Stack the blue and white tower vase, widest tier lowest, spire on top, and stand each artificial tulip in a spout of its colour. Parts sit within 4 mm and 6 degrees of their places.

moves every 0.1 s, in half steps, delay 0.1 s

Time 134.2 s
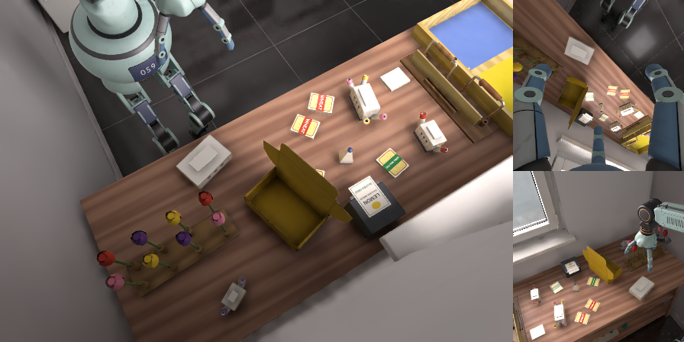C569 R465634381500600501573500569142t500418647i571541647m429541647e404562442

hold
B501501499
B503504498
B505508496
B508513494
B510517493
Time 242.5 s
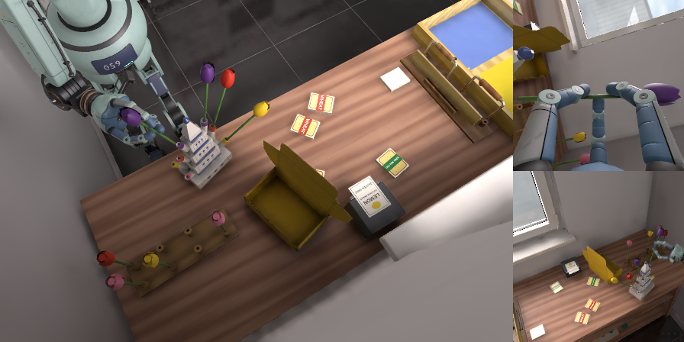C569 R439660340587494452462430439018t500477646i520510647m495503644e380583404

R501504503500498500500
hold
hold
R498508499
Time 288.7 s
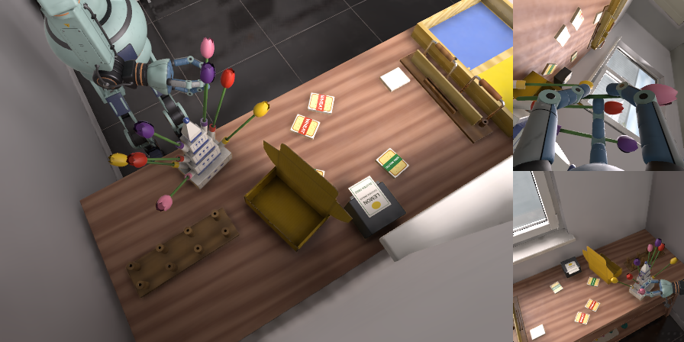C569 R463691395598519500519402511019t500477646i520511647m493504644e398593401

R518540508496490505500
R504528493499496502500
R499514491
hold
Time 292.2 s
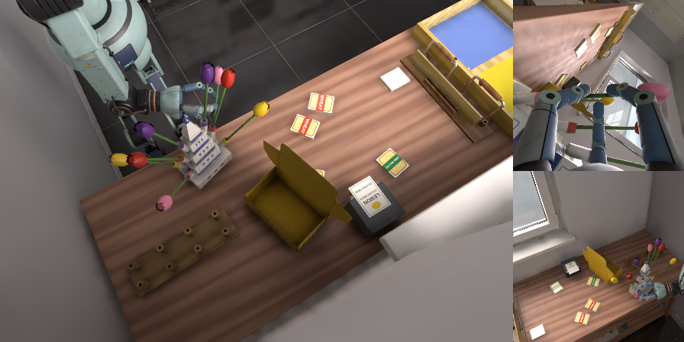C569 R464709387598521505521403513027t500477646i520512647m484510644e400609390

R449494502
R429486500
R417482496
R419482497
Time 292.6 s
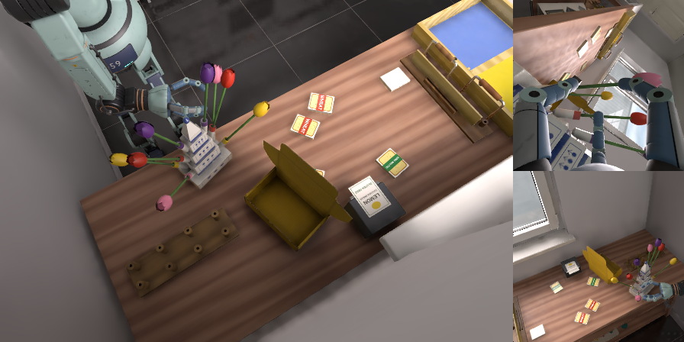C569 R453708388598521504521403513069t500457646i537521647m464521646e393607387

R440488497
R465492499
R484496499
hold
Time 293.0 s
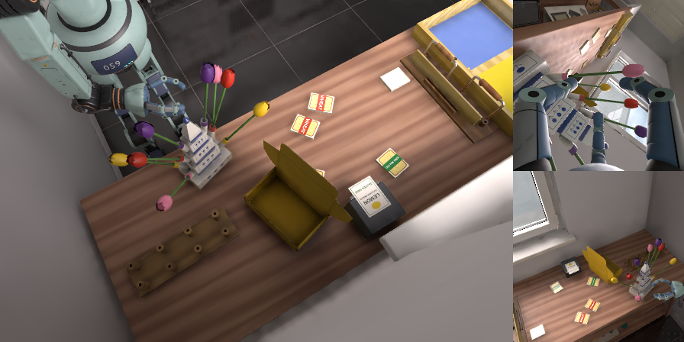C569 R440705387598521504520403513070t500457646i538522647m463522646e382604386

hold
hold
hold
hold
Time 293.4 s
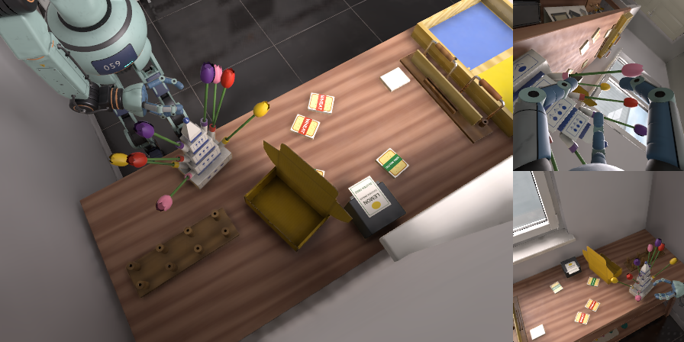C569 R439704387598521505520403513070t500457646i538522647m463522646e381604386

hold
hold
hold
hold
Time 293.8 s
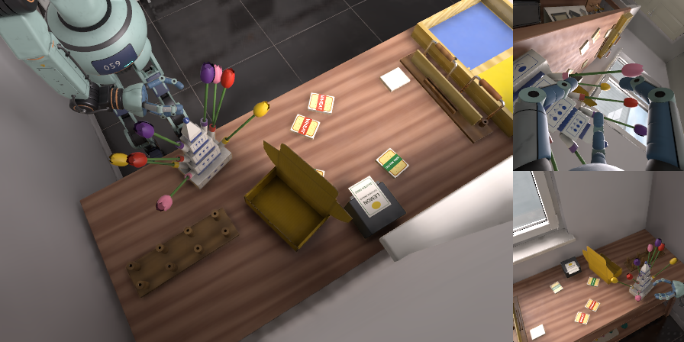C569 R439704387598521505520403513070t500457646i538522647m463522646e381604386

done
